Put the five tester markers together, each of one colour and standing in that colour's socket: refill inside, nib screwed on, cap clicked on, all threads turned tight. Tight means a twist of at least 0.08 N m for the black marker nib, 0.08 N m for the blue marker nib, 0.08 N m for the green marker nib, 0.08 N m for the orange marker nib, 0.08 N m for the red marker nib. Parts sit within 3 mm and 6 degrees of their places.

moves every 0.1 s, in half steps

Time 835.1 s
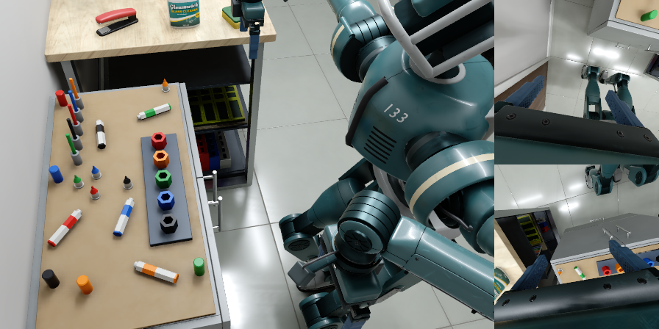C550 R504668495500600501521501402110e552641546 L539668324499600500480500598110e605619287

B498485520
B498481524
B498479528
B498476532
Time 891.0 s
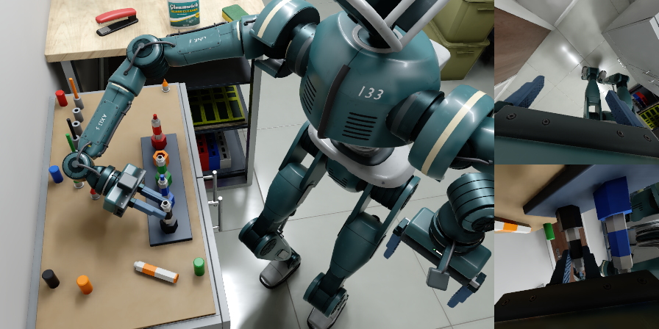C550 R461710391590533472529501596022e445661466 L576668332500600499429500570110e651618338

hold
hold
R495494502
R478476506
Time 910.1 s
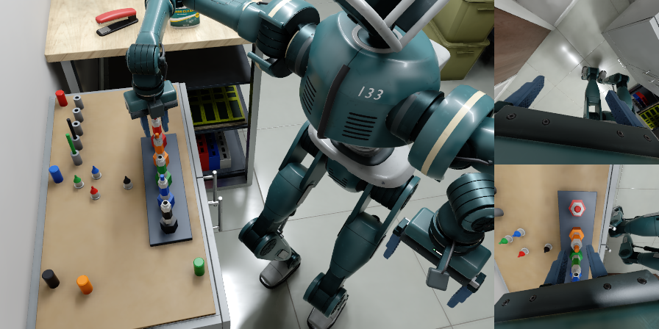C550 R449696441499600501588500548035e456643516 L576668332500600499429500570110e651618338

R496466550501460498500
R493492585501442498500
R491510613498428499500
R490518629498420499500
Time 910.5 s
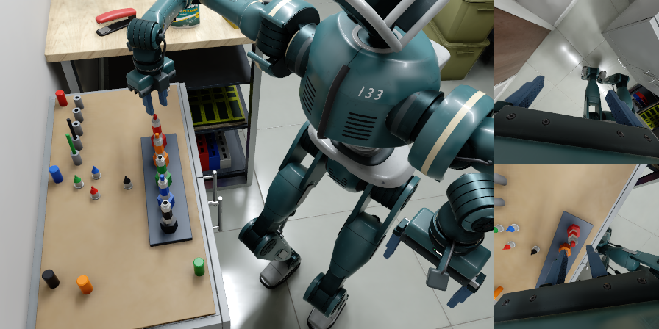C550 R447695462500600500557500582035e468649530 L575668332500600499429500570110e651618338

R490520629500420500500e605546575
R490520624500422500500
R489522626500422500500e604508552
R488520628501420503500e600482543
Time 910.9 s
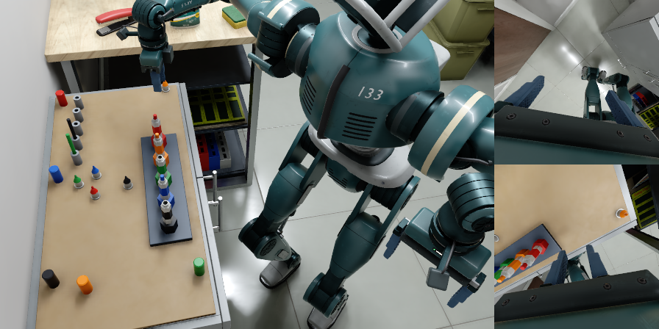C550 R445700490501600500502500600035e492656544 L576668332500600499429500570110e651618338

R489518626501420503500e587490529
R487522625502422501500e574502519
R489534605500428500500e555504512
R492548582500436500500e536502506
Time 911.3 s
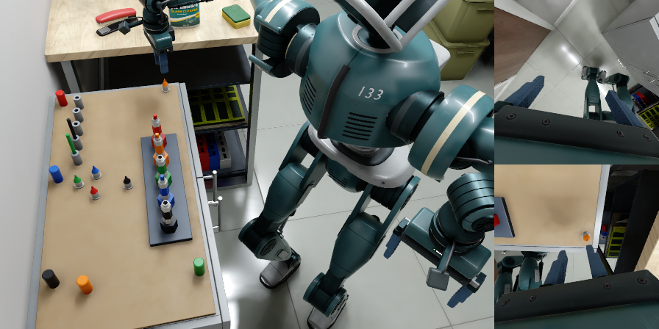C550 R442706515500600499448501586035e508655549 L576668332500600499429500570110e651618338

R496564546502456501500e517504502
R500568513502476501500e503508499
R500544500
hold
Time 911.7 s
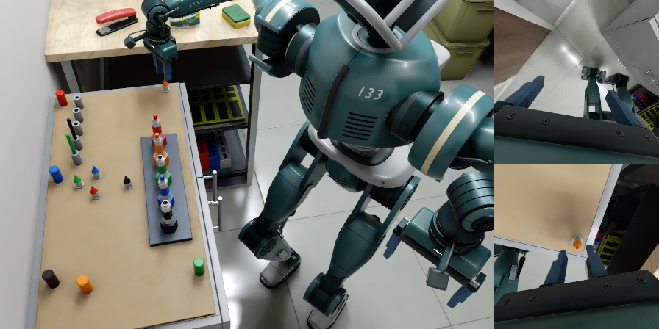C550 R442717519500600500435500576035e511656549 L575668332500600499429500570110e651618338

R501500498500498500500
hold
R500500500
R500504500
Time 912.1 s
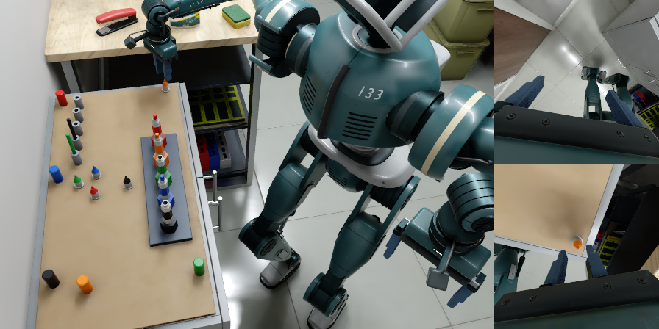C550 R442717519500600500434500576035e511656549 L576668332500600499429500570110e651618338

R499528502
R500552504
R501558503e496512498
R502550501e496512498
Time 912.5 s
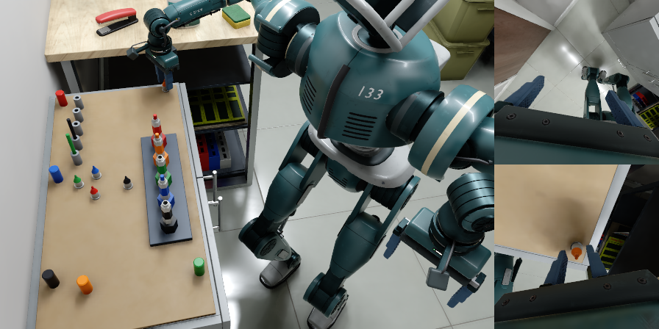C550 R442728519500600500435500576035e510657549 L576668332500600499429500570110e651618338

R500528500e498508499
hold
R500500500
hold
R500500500500500500465
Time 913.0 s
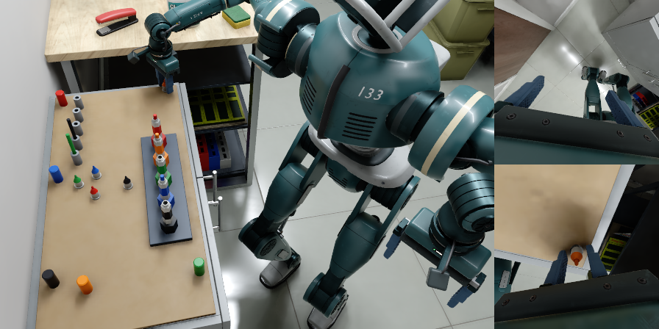C550 R442730519500600500435500576035e509658549 L576668332500600499429500570110e651618338

hold
hold
hold
hold
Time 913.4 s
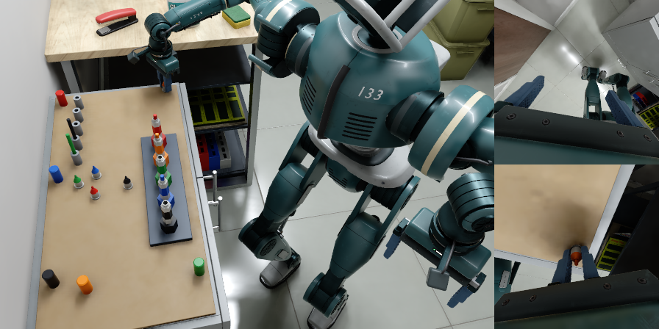C550 R442730519500600500435500576018e509658549 L576668332500600499429500570110e651618338

hold
R500494500500498500500
R500466500500486500500
R498432499500470500500
R499406493500448500500e505480503
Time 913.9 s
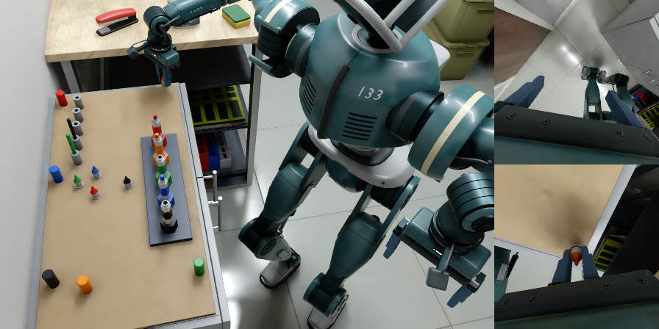C550 R442722519500600500426500568018e510655549 L576668332500600499429500570110e651618338

R502398480500430500500e497484501
R504422459500420500500e485486499
R505452437500414500500e471490495
R506472426500414500500e464496492
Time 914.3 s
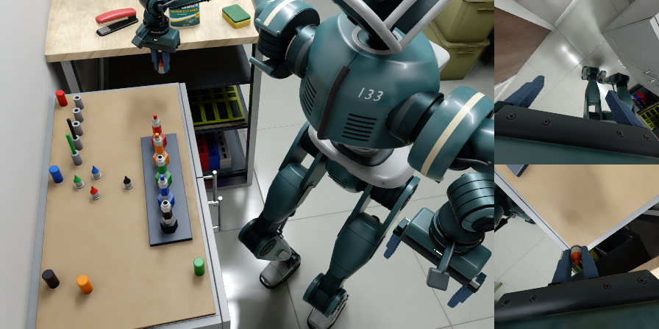C550 R443705511499600500401499516018e508652549 L576668332500600499429500570110e651619338

R506480421498414499500e457494491
R506484421498414499500e450492487
R507484420500414500500e447498485
R507482420500414500500e441496479
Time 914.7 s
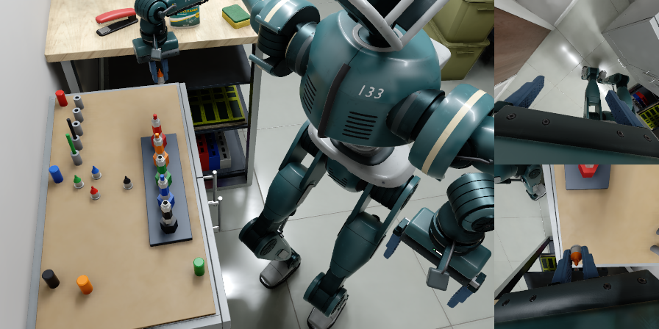C550 R444701493499600500412500452018e497651547 L576668332500600499429500570110e651618338

R507484420500414500500e441496479
R507484420498414499500e437492473
R506484421498414499500e434490467
R506482421500414500500e432490461
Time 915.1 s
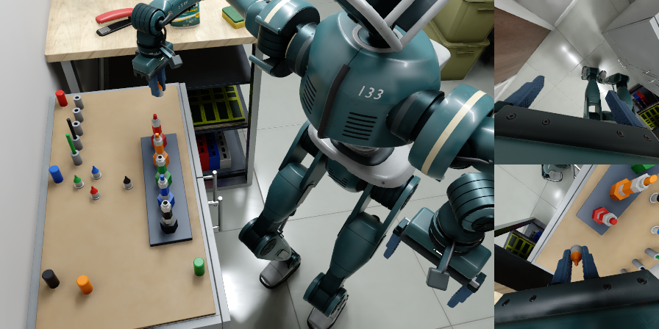C550 R446697475500600500461500408018e483649541 L576668332500600499429500570110e651618338

R506482421500414500500e432492457
R507482420498414499500
R506484421498416499500
R506484421499416502500
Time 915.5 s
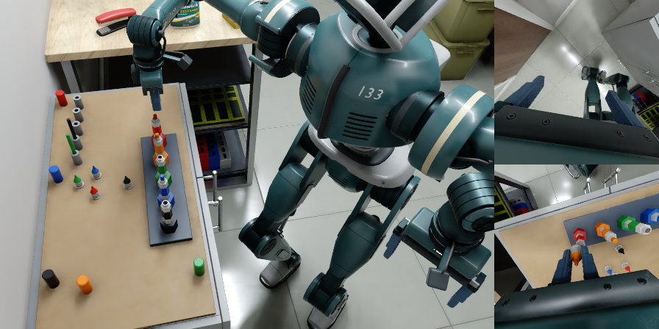C550 R447693458500600500526500403018e468647530 L576668332500600499429500570110e651618338

R506484421499416502500
R506486430500422500500
R504494443498434499500
R502518467498454499500
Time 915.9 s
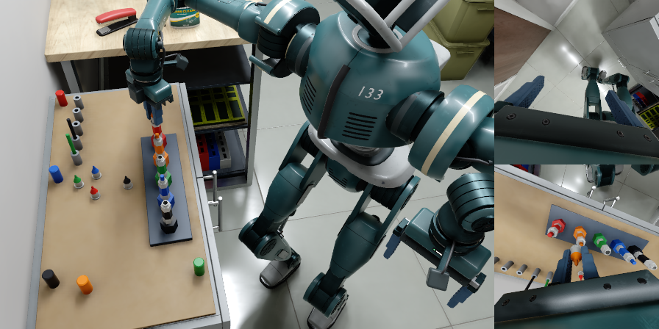C550 R448691442500600500575500434018e457645517 L576668332500600499429500570110e651618338

R502538488499474502500
R501528498499490502500
hold
R499500502500500500500
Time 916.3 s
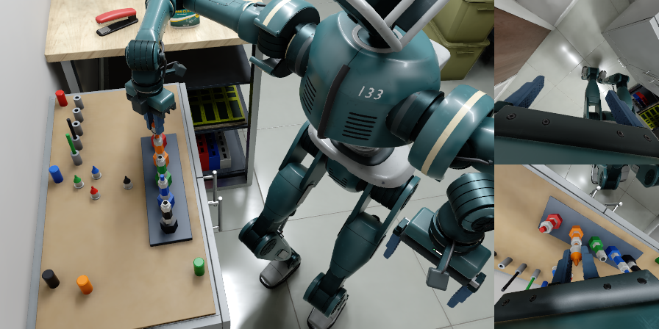C550 R449696441500600499582500443018e457645516 L576668332500600499429500570110e651618338

hold
R500502500
R500504500
R498508499502500501500
R498520499
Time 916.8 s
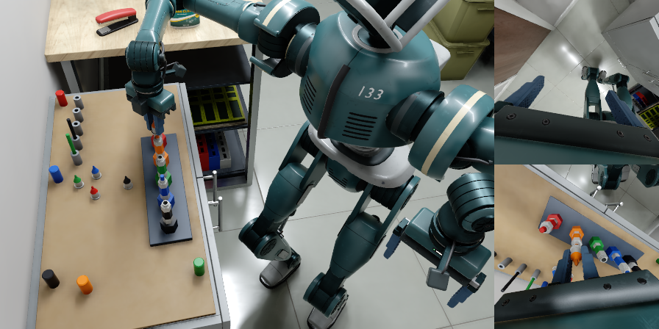C550 R448697441499600500583501444018e456646516 L576668332500600499429500570110e651618338

R500530500
R500526500
R500516500
R500510500
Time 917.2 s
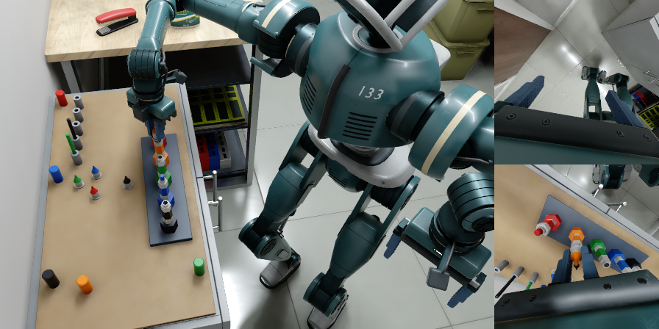C550 R448701441499600500583501444018e456646516 L576668332499600499429500570110e651618338

hold
hold
hold
hold
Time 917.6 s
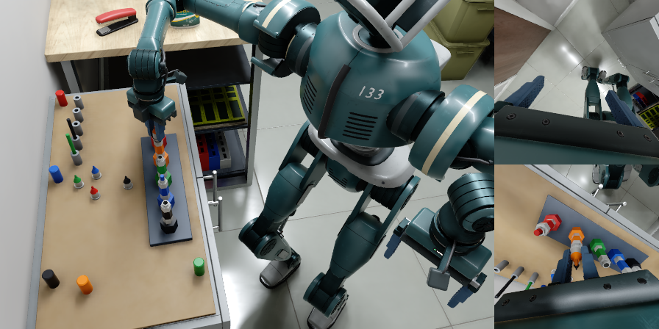C550 R449701440499600500583501443018e456646516 L576668332499600499429500570110e651618338

R499500502
R499494502
R500492500
hold
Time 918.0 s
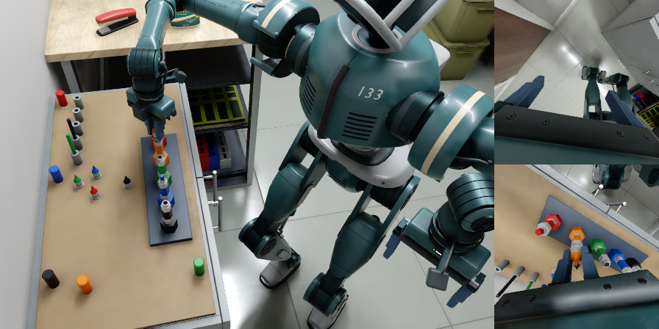C550 R448701441499600500582501443018e456646516 L575668332500600499429500570110e651618338

R500498500
hold
hold
hold
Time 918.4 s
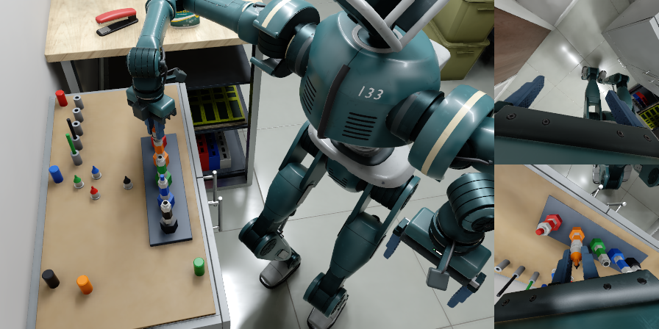C550 R448700441499600500583501444018e456646516 L576668332500600499429500570110e651618338

hold
hold
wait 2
R500502500
hold
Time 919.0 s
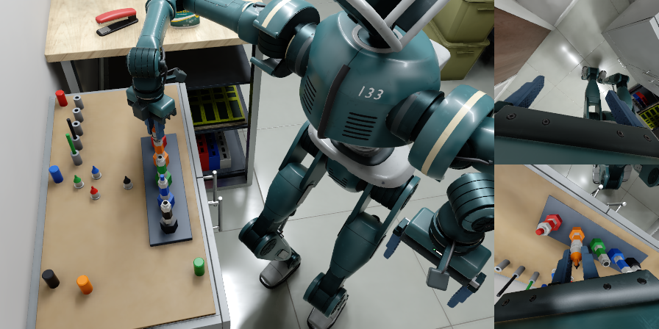C550 R448700441499600500582501443018e456646516 L576668332500600499429500570110e651618338

R501504498
R501508498
R500510500
R499510502
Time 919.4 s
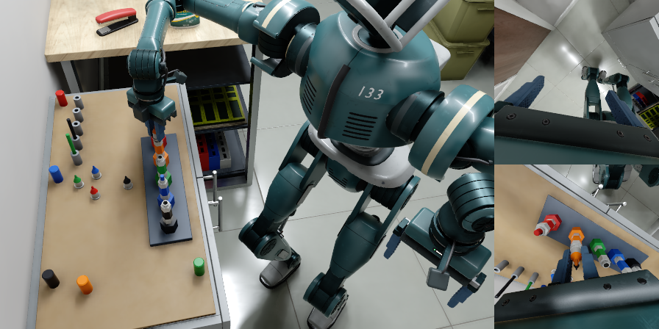C550 R449701440499600500583501443018e456646516 L576668332500600499429500570110e651618338

hold
hold
R500502500
R500494500
hold
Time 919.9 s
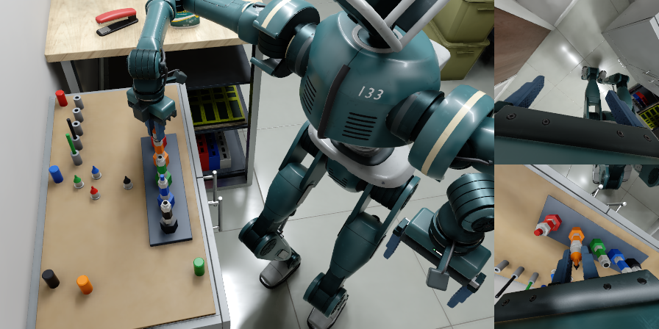C550 R448701441499600500583501443018e456646516 L575668332500600499429500570110e651618338

R500496500
hold
hold
hold
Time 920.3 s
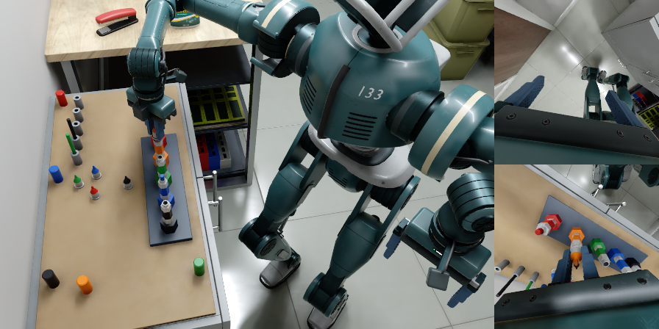C550 R448700441499600500582501443018e456646516 L576668332500600499429500570110e651618338

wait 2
R499502502
hold
R500504500
R500506500
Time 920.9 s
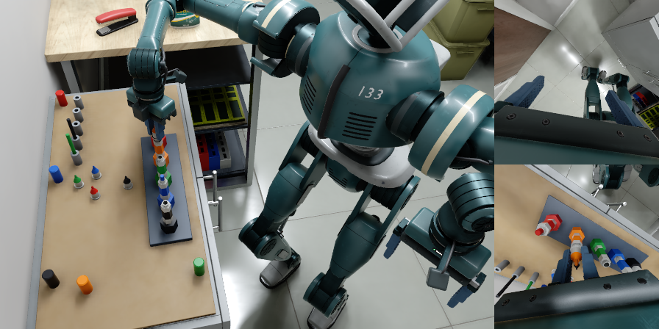C550 R448701441499600500582501443018e456646516 L576668332500600499429500570110e651618338

R500508500
R500510500
hold
hold
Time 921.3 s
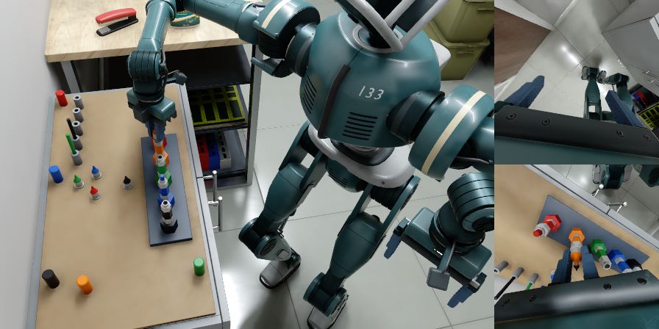C550 R449702441499600500582501443018e456647516 L576668332500600499429500570110e651618338

hold
hold
R499504502500550500500
R499504502500600500500
R499504502500616500500
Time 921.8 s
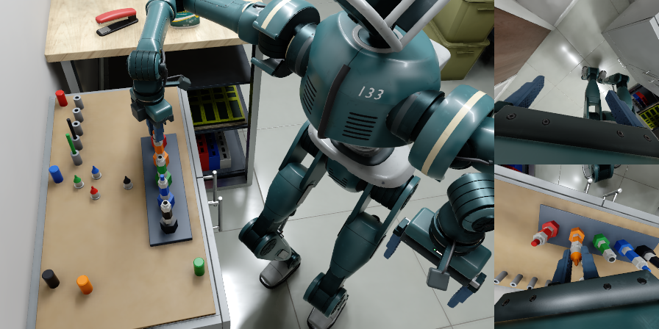C550 R448702441499600500557501418018e456647516 L576668332500600499429500570110e651618338

R499504502500618500500e500494500 Le500500500
R499502502501620498500
R501502503501620498500
R501504503502620501500
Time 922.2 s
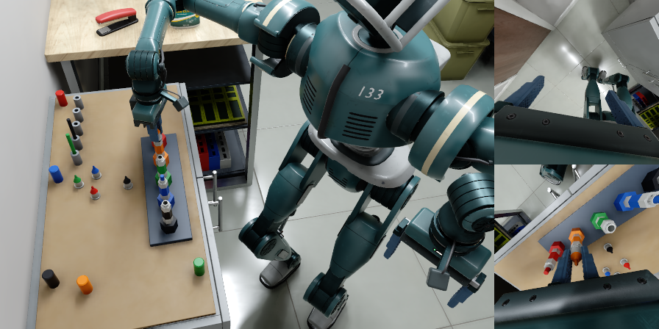C550 R448702441500600500471501404018e457646516 L576668332500600499429500570110e651618338

R502502501502618501500
R502502501501618498500
R502502501501618498500
R502502501500618500500
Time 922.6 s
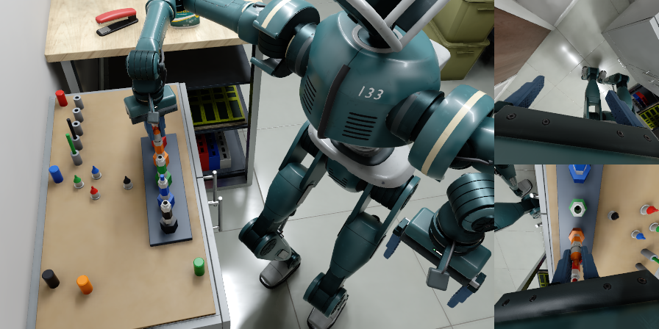C550 R449702441501600500407501463018e457647516 L576668332500600499429500570110e651618338

R502502501500618500500
R503502499501616498500
R501502498501616498500
R501502498500618500500e500494500 Le502500501
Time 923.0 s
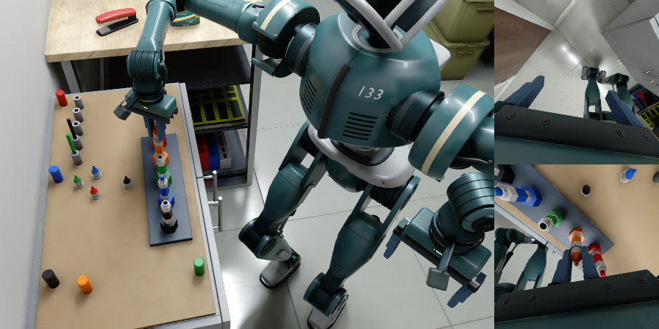C550 R449702441501600500413501549018e457647516 L576668332500600499429500570110e651618338

R501502498500618500500
R501502498500618500500
R501502498500618500500
R501502498500618500500
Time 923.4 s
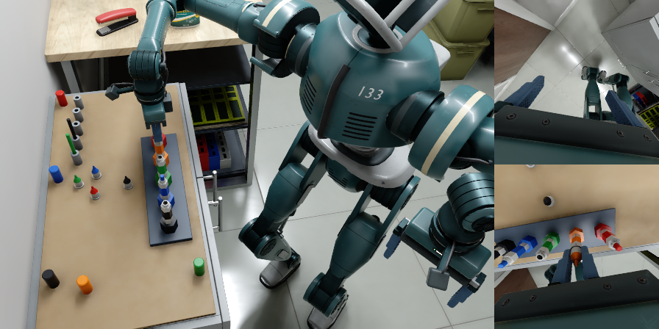C550 R449702441500600500484500599018e457646516 L576668332500600499429500570110e651618338

R499502497500618500500
R498502499500618500500
R498502499500618500500
R498502499500618500500
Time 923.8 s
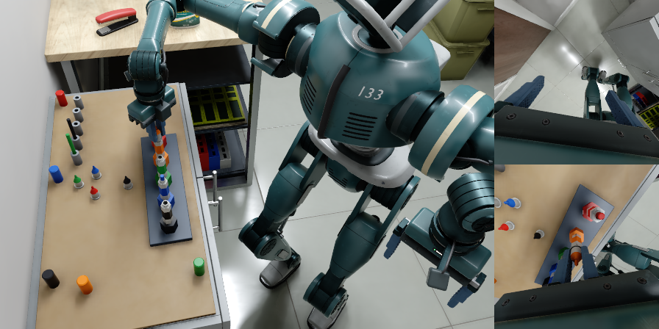C550 R449702441500600500567500574018e457647516 L576668332500600499429500570110e651618338

R498502499500608500500
R498500499500568500500e500494500
R498500499500524500500
hold
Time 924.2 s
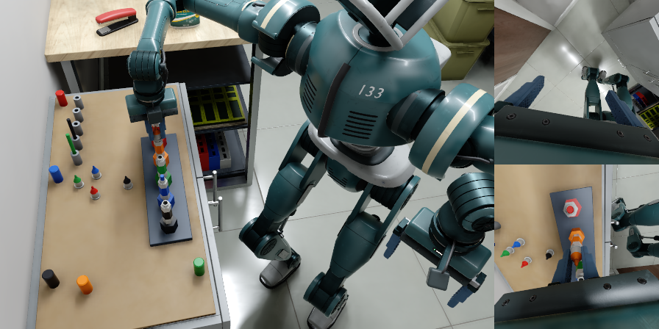C550 R449702441500600500595500531018e457646516 L576668332500600499429500570110e651618338

hold
R500500500499452502510
R500500500499406502506
R499500502500388500500
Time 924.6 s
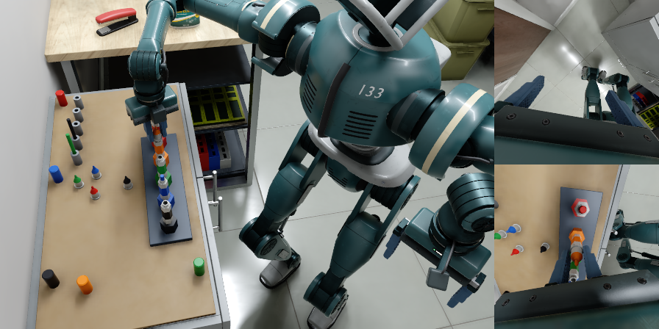C550 R449702441499600500579501562024e457646516 L576668332500600499429500570110e651618338

R499500502500388500500
R499500502500388500500
R500498500499388502500
R500500500499386502500
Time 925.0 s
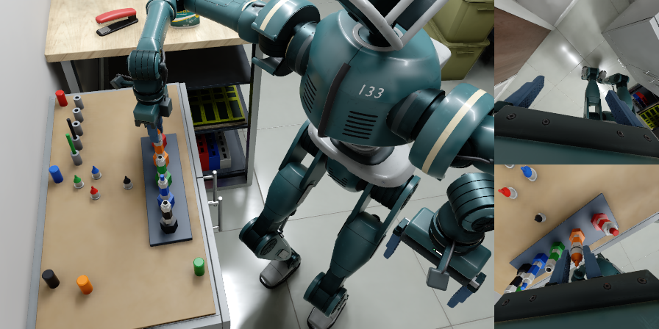C550 R449702441500600499506501600024e457647516 L576668332500600499429500570110e651618338

R500500500502386501500
R500500500502388501500
R500500500500388500500
R502500501500388500500e501492503 Le499500502
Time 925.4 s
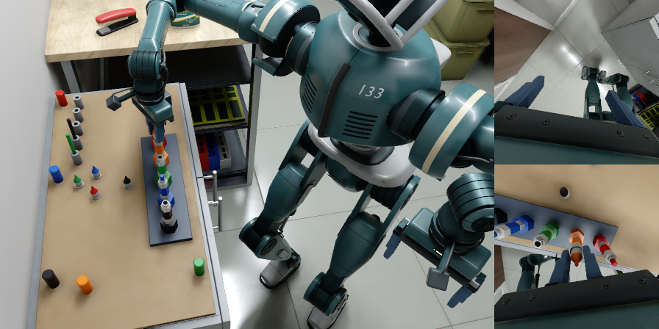C550 R449702441499600500428500569024e457647516 L576668332500600499429500570110e651618338

R500500500500388500500
R498498499500386500500
R500502500500388500500
R500500500500388500500
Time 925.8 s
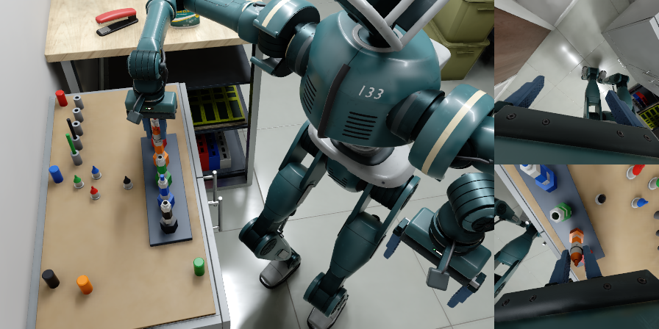C550 R449702441500600500400500501024e457646516 L576668332500600499429500570110e651618338

R500500500500388500500
R500500500500386500500
R500500500499388502500
R500500500499388502500
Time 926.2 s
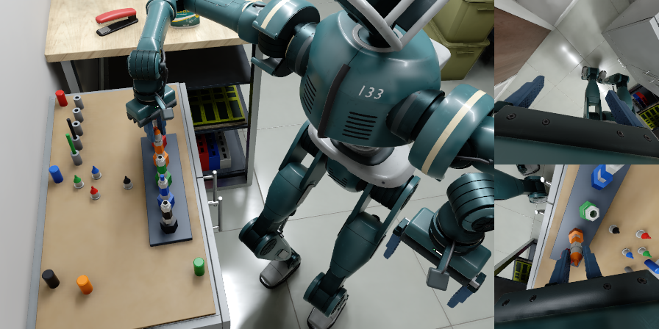C550 R449702441499600499441499419024e457646516 L576668332500600499429500570110e651618338

R500500500500386500500
R500500500502386501500
R500500500502388501500
R500500500500388500500
